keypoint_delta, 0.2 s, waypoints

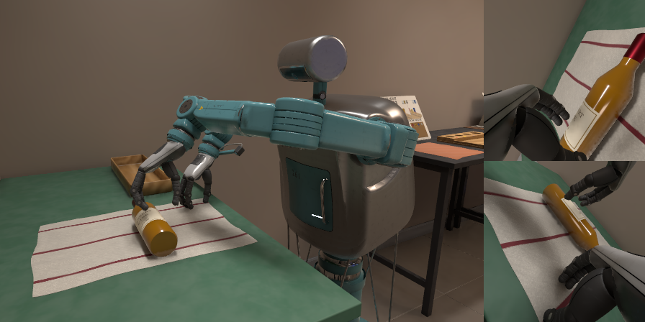R -129 350 935, 0 100 -1, -67 -1 -74, 44, tips 15 17 124, 21 76 125, 4 77 125. L -188 277 738, 13 95 -29, 91 0 41, 54, tips 15 -12 124, 21 -81 126, 5 -82 125. Base. Camera 365, 0 24 97, 100 0 0

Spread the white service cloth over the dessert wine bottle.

R500504500498501496502500504t500500500i500501500m500500500 L557496488482507514490509534t500496500i500505500m500504501 B500500500
